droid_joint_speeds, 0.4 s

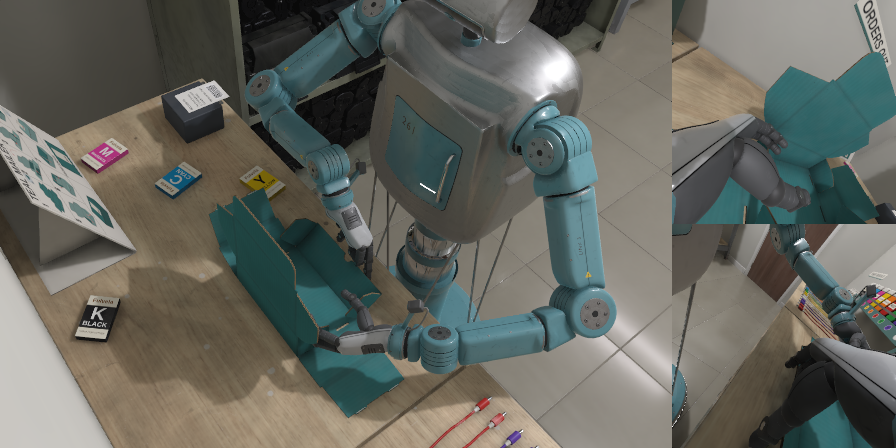R joints 57 23 -77 115 55 -64 2, 330 46 38, 0 0 -100, 12 99 0, 69, tips 15 -12 123, 16 101 125, 6 43 74. L joints 18 46 -27 100 111 -33 27, 478 146 99, -6 -99 -13, -97 3 23, 65, tips 15 -6 125, 21 -87 125, 4 -87 125. Torso joints 348. Base. Camera 919 648 1169, -42 -48 -77, -79 61 5

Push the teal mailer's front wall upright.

[0.20, -0.06, 0.15, -0.28, 0.35, -0.04, -0.26, 0.26, 0.000, 0.000, 0.000, -0.001, 0.002, -0.002, 0.000, 0.000, 0.000, 0.00, 0.00, 0.00, 0.00, 0.00, 0.00, 0.00, 0.29, 0.000, 0.000, 0.000, 0.000, 0.000, 0.000, 0.000, 0.000, 0.000, 0.000, 0.000, 0.000, 0.000]
